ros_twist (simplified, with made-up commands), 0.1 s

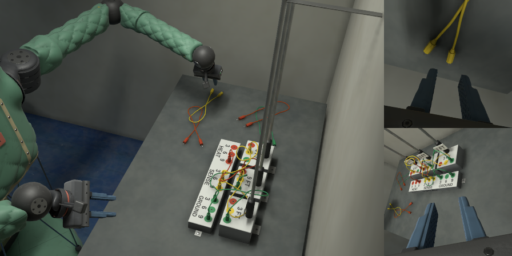R 630 -204 307, 60 57 -56, 31 -81 -50, 31. L 661 689 79, 5 46 -88, -100 1 -5, 31. Base. Camera 1032 -835 1249, -21 71 -68, 95 30 1

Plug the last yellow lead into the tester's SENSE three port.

right_twist: {linear: {x: 0.000, y: 0.000, z: 0.000}, angular: {x: 0.00, y: 0.00, z: 0.00}}
right_gripper: {position: 0.031}
left_twist: {linear: {x: 0.000, y: -0.001, z: -0.021}, angular: {x: 0.11, y: 0.16, z: -0.12}}
left_gripper: {position: 0.031}
cmd_vel: {linear: {x: 0.000, y: 0.000}, angular: {z: 0.00}}
